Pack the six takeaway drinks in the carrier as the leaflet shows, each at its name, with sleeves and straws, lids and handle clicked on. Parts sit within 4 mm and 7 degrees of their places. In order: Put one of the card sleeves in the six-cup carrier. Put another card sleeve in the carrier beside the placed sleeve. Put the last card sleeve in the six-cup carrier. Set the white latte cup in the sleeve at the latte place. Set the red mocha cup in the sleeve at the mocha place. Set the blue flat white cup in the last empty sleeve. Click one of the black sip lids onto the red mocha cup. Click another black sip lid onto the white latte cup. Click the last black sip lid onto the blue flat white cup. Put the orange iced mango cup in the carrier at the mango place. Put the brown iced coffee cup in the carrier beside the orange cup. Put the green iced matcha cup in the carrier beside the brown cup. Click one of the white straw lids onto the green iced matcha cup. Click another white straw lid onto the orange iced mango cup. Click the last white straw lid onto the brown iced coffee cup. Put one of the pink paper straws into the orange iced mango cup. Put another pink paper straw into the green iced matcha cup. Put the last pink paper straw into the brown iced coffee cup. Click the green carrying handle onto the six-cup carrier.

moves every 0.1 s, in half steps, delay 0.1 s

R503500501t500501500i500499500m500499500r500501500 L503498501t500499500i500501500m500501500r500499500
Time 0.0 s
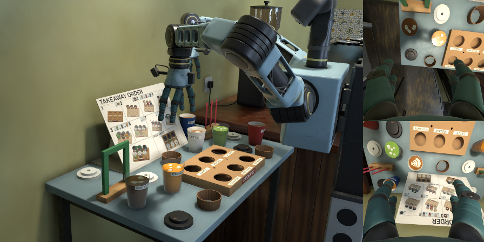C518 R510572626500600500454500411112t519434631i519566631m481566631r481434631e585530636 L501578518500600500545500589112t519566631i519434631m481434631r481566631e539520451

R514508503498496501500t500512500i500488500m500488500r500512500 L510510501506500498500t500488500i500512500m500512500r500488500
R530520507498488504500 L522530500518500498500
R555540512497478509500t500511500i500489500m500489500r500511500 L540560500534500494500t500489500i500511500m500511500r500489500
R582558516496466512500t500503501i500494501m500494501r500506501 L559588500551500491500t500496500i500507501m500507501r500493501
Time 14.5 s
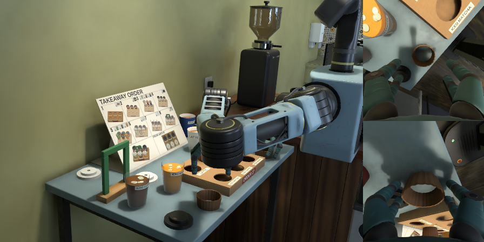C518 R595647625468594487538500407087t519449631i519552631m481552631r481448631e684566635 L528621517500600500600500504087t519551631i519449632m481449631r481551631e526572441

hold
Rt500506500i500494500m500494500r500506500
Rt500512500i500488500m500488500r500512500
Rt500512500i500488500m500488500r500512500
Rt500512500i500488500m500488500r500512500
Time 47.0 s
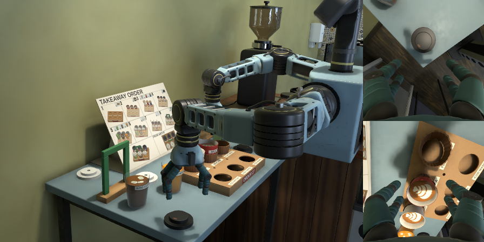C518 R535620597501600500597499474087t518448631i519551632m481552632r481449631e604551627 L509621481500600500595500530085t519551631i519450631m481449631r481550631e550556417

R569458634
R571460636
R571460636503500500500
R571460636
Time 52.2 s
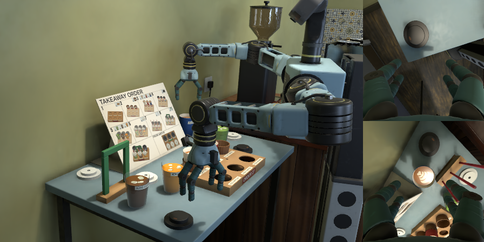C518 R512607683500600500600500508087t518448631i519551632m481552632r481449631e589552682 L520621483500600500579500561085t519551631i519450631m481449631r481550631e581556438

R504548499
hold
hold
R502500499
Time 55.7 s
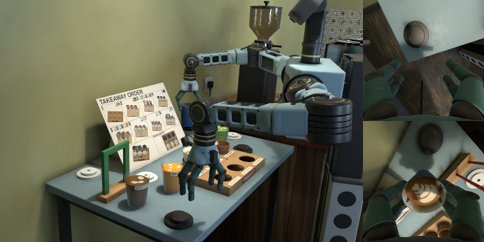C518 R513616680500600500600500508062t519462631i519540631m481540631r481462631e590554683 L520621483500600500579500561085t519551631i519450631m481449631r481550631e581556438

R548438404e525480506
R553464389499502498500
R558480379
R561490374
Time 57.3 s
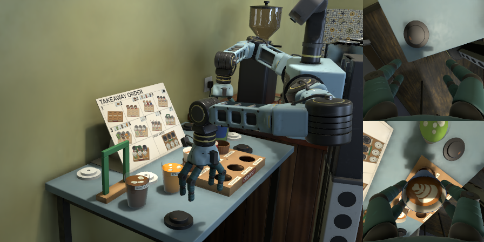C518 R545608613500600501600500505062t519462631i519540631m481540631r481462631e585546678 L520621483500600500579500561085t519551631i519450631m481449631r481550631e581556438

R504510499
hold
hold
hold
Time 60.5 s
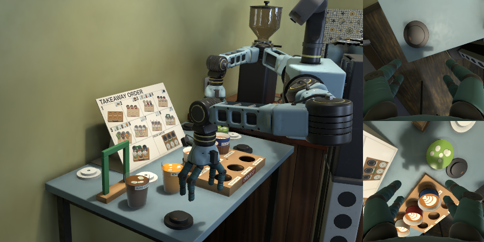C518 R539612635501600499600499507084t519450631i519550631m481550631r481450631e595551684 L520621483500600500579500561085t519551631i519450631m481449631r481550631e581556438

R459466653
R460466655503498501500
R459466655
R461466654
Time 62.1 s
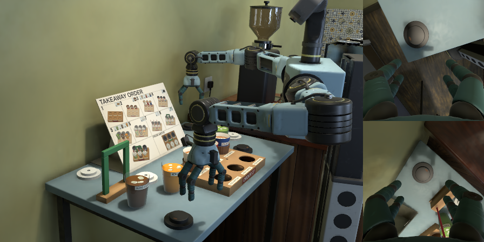C518 R516619710501600499600500509084t519450631i519550631m481550631r481450631e587557682 L520621483500600500579500561085t519551631i519450631m481449631r481550631e581556438

hold
hold
hold
R502522499t500506500i500495500m500495500r500505500
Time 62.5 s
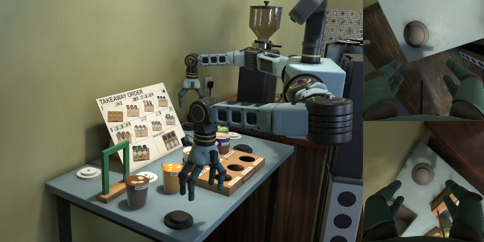C518 R517622710500600500600500509084t519450631i519550631m481550631r481450631e587558682 L520621483500600500579500561085t519551631i519450631m481449631r481550631e581556438

R499546498t500512500i500489500m500489500r500511500
R499582498t500512500i500489500m500489500
R497604499t500505500i500490500m500490500r500510500
R500610500t500504500i500496500m500496500r500504500
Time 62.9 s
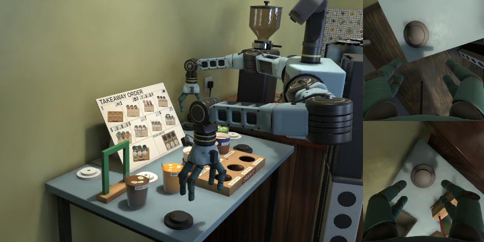C518 R516630710500600500600500509064t519461631i519541631m481541631r481459632e586560681 L520621483500600500579500561085t519551631i519450631m481449631r481550631e581556438

R502602499i500497500m500496500r500504500
R504580499t500504499i500495499m500496499r500504499
R503556497t500501500i500498500m500498500r500502500
R504532499t500504499i500495499m500495499r500505499
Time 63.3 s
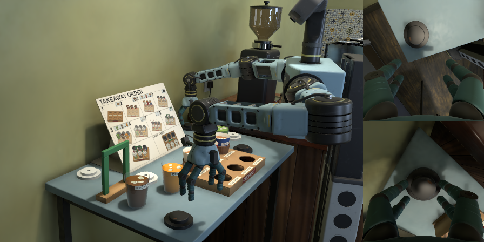C518 R516646710500600499600500508056t519464631i519536631m481536631r481464631e582568679 L520621483500600500579500561085t519551631i519450631m481449631r481550631e581556438

R502514499t500499500i500501500m500501500r500501500
Rt500499500m500501500r500499500
hold
hold
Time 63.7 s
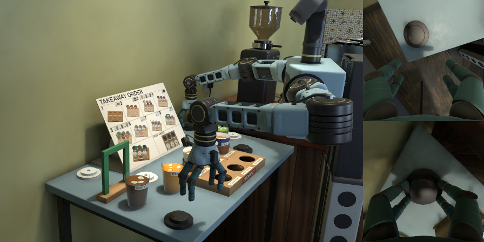C518 R516648710500600500600500508054t519464631i519534631m481534631r481465631e582570678 L520621483500600500579500561085t519551631i519450631m481449631r481550631e581556438

Rt500506500i500495500m500496500r500506500
Rt500511500i500490500m500495500r500510500
hold
Rt500501500i500495500m500495500r500505500
Rt500498500i500501500m500495500r500501500
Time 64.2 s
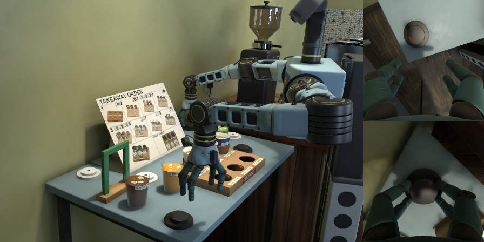C518 R516648710500600500600500508045t519470631i519531631m481531631r481470631e582570678 L520621483500600500579500561085t519551631i519450631m481449631r481550631e581556438

Rt500503500i500495500m500496500r500504500
Rt500508499i500491499m500493499r500509499
hold
Rr500509498
Rm500493499
Rt500505499
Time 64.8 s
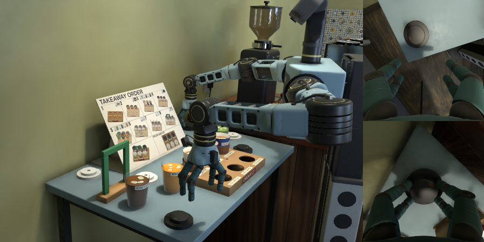C518 R516648710500600500600500508044t519471631i519531631m481530631r481472631e582570678 L520621483500600500579500561085t519551631i519450631m481449631r481550631e581556438

hold
R503500501
R503482501
R502454499
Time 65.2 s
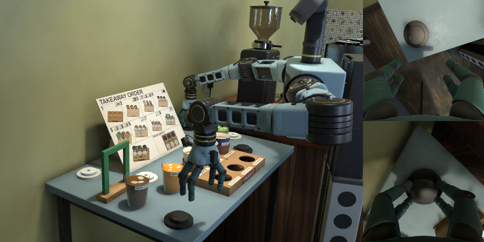C518 R516648710500600500600500508043t519472631i519531631m481529631r481473631e581570678 L520621483500600500579500561085t519551631i519450631m481449631r481550631e581556438

R501412497500502500500i500491498
R501378491500504500500e523440520
R500356481500508500500
R496350470500512500500
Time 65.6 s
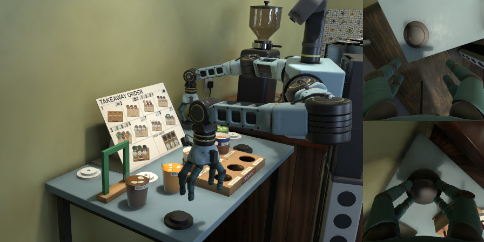C518 R516637710500600500600500508042t519472631i519530631m481529631r481473631e585565680 L520621483500600500579500561085t519551631i519450631m481449631r481550631e581556438

R492364450500520500500
R486386429500528500500
R482424403500538500500
R479458381498548501500
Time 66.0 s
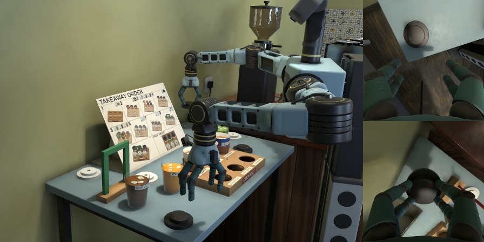C518 R514616703499600500600501498042t519472631i519530631m481528631r481473631e588555682 L520621483500600500579500561085t519551631i519450631m481449631r481550631e581556438

R480486361498554501500
R483498350498560501500e482482489
R489504341497562499500
R496504339497562499500
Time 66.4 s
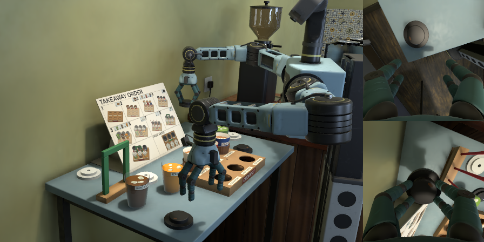C518 R511611683499600501596501471042t519472631i519529631m481528631r481473630e588552682 L520621483500600500579500561085t519551631i519450631m481449631r481550631e581556438

R504504336498560501500
R513504337498560501500
R520504339498558501500
R528504341497558499500
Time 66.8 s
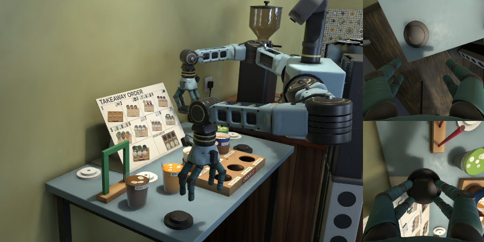C518 R511611658500600501581501441041t519472631i519529631m481528631r481474630e585550679 L520621483500600500579500561085t519551631i519450631m481449631r481550631e581556438

R535506340496556501500e460482469
R539506341496554501500
R546504343496552501500
R551504345497552499500
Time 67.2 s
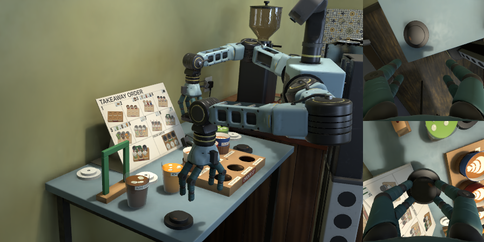C518 R515612633499600501559501419041t519472631i519529631m481528631r481474630e579547675 L520621483500600500579500561085t519551631i519450631m481449631r481550631e581556438

R556504348497552499500
R559506349497550499500
R558512358497546499500
R555522374497542499500
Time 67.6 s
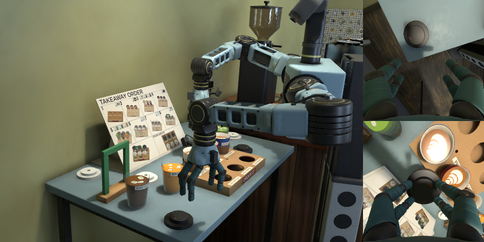C518 R524613608500600501533501406041t519472631i519529631m481528631r481474630e571544667 L520621483500600500579500561085t519551631i519450631m481449631r481550631e581556438

R540532406496530499500
R526536440496520501500e471506463
R514528472e485504480
hold
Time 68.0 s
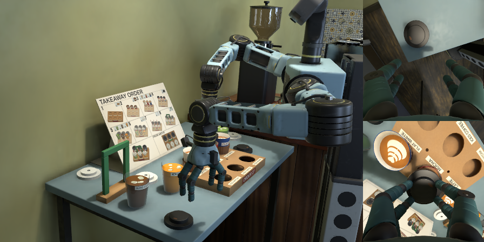C518 R530617592500600501515501401041t519472631i519529631m481528631r481474630e563544658 L520621483500600500579500561085t519551631i519450631m481449631r481550631e581556438

R506506498
hold
hold
hold
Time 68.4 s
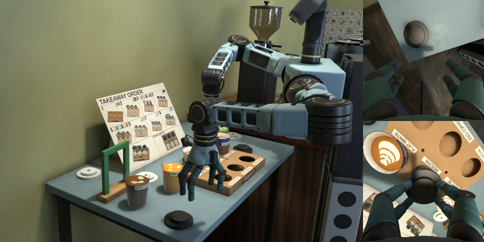C518 R531619590500600500513500401043t519471631i519530631m481529631r481473630e563544657 L520621483500600500579500561085t519551631i519450631m481449631r481550631e581556438

hold
hold
R503500503
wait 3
Rm500493498r500506499
R501502504500494500500
R502508506500488500500
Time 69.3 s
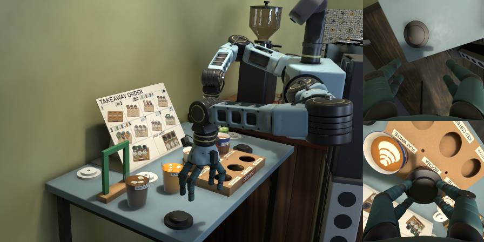C518 R531620590500600500513500401044t519471631i519531631m481529631r481473631e563544657 L520621483500600500579500561085t519551631i519450631m481449631r481550631e581556438

R502512506
R501514504
R501514502
R503514501
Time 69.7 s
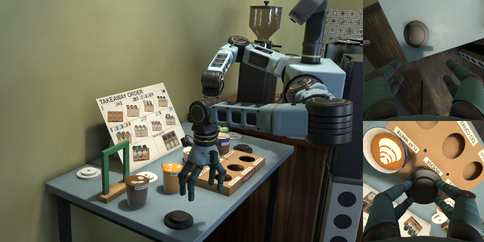C518 R531621591500600500518500402044t519471631i519531631m481529631r481472631e563545658 L520621483500600500579500561085t519551631i519450631m481449631r481550631e581556438

R503514501
R503514501
R503514501
R503516501
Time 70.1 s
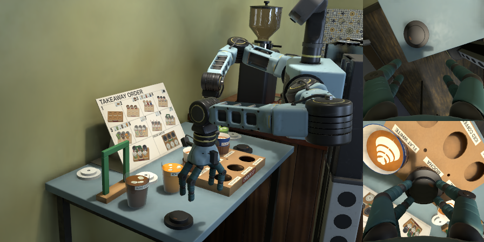C518 R531623591500600500518500402044t519471631i519531631m481529631r481472631e562546657 L520621483500600500579500561085t519551631i519450631m481449631r481550631e581556438

R503520501
R503524501
R501528504
R501532504
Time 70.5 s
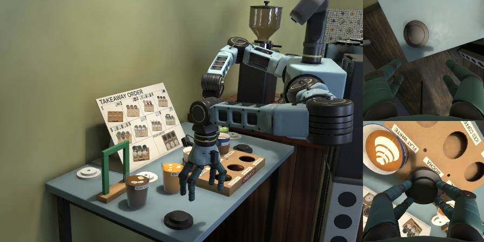C518 R531624591500600500518500402044t519470630i519531630m481528630r481472631e562546657 L520621483500600500579500561085t519551631i519450631m481449631r481550631e580556438

R501500502
hold
hold
hold
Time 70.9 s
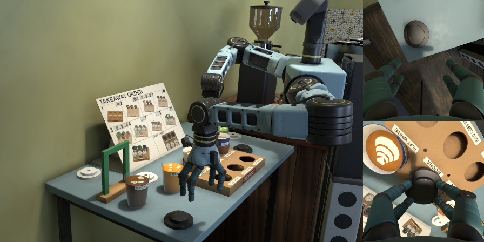C518 R531624591500600500518500402044t519471631i519531630m481529630r481472630e562546657 L520622483500600500579500561085t519551631i519450631m481449631r481550631e580557438

hold
hold
R503496503
R503492503
hold
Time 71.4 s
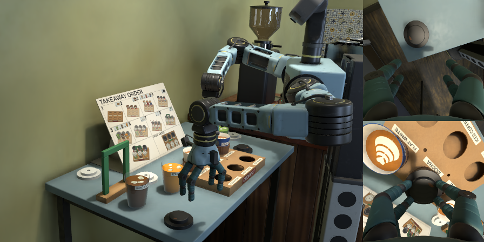C518 R531624591500600500518500402044t519471631i519531630m481529630r481472631e562546657 L520621483500600500579500561085t519551631i519450631m481449631r481550631e581556438

hold
hold
R503496501
hold
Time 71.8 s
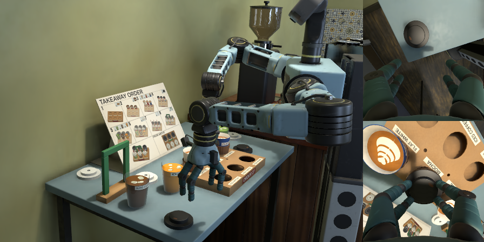C518 R531623591500600500518500402044t519471631i519531631m481529630r481472631e562546657 L520621483500600500579500561085t519551631i519450631m481449631r481550631e581556438

hold
R503500501t500503500i500496500m500497500r500504500
Rt500500499i500500499m500501500r500500499
Rt500498500i500502500m500502500r500498500
R503496501t500496500i500504500m500504500r500496500
R503482501t500494500i500505500m500505500r500493500
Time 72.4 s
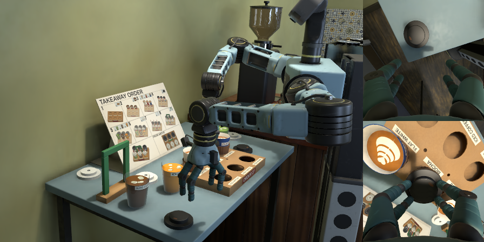C518 R531623591500600500518500402048t519469631i519533631m481531630r481471631e562546657 L520621483500600500579500561085t519551631i519450631m481449631r481550631e581556438

R501470504i500504500
R504460518500502500500i500501500
R506454538500504500500t499499500
R509450571500508500500
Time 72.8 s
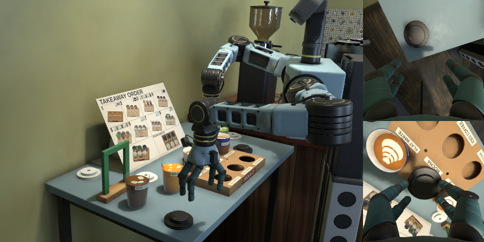C518 R531619592500600500518500402056t519464631i519536631m481535630r481465631e563545658 L520621483500600500579500561085t519551631i519450631m481449631r481550631e581556438

R511448602500512500500m500501501
R513446626502516499500
R514446641502518499500
R513446645502518499500
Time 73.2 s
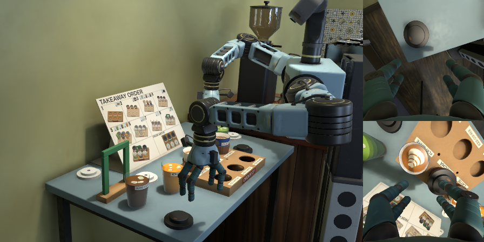C518 R532610607499600500512500401056t518464631i519536631m481536631r481465631e573542669 L520621483500600500579500561085t519551631i519450631m481449631r481550631e581556438

R515448645501518497500e602504565
R514450641501518497500
R513452633502518499500
R512460610502514499500
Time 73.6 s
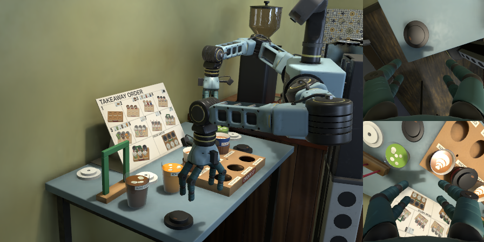C518 R534602630500600499502499400056t518464631i519536631m481536631r481464631e590543680 L520621483500600500579500561085t519551631i519450631m481449631r481550631e581556438

R509470583502510499500
R507482551502506499500
hold
hold
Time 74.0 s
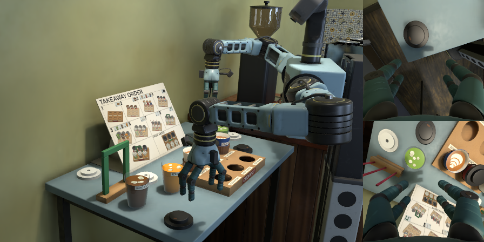C518 R535597643500600499496499400056t518464631i519536631m481536631r481464631e599546685 L520621483500600500579500561085t519551631i519450631m481449631r481550631e581556438

hold
hold
B499502496
B495508484
B489518466
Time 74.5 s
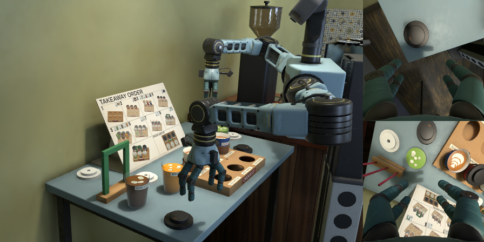C518 R535597644500600500495500400056t518464631i519536631m481536631r481464631e600546684 L520621483500600500579500561085t519551631i519450631m481449631r481550631e580556438

B484527449
B481534438
B480537432
B480537431
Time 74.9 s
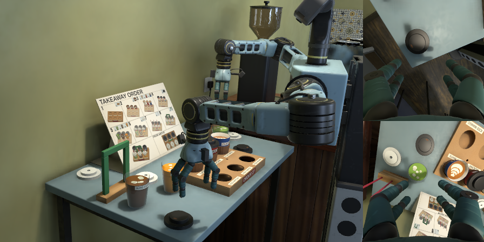C518 R550597644500600500483500401056t518464631i519536631m481536631r481464631e619546676 L514621487500600500586500550085t519551631i519450631m481449631r481550631e569556433

B481534435
B484529445
B488521460
B494511479
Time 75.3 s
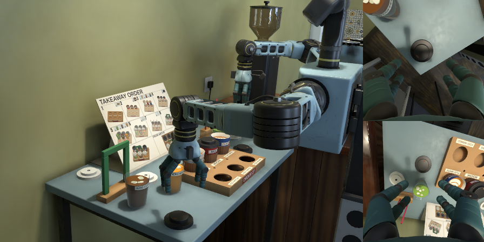C518 R570597639500600500465500406056t518464631i519536631m481536631r481464631e644546659 L506621491500600500594500534085t519551631i519450631m481449631r481550631e550556430

hold
hold
hold
hold
